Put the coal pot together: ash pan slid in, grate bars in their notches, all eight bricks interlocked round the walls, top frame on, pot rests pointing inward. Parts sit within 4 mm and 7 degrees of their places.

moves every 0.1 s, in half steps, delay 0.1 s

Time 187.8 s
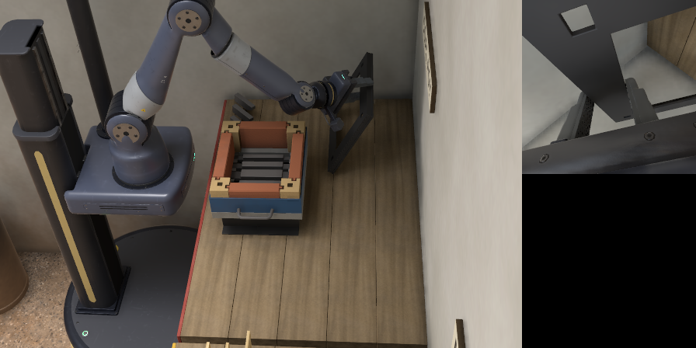C544 R539823651576537554454589505040e439737624

R490438495502500499500
R484426491
R481416488
R478406487
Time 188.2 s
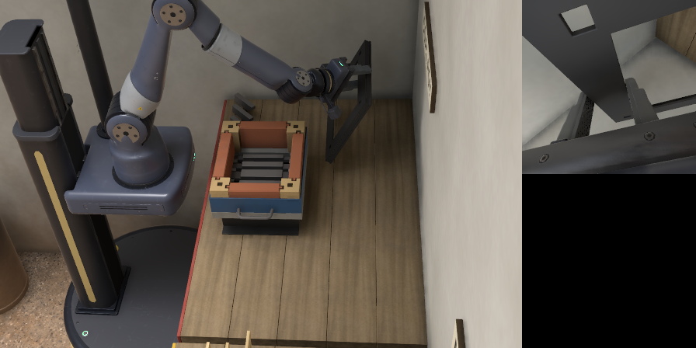C544 R538811650576537554454589505040e430732624

R476404486
R475404484
R475408484
R472416483
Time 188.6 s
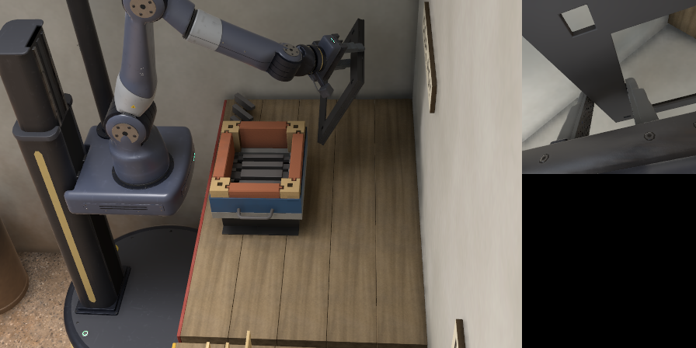C544 R533792647576537554453588505041e416727624

R467432480
R459450475
R445468467
R432482459
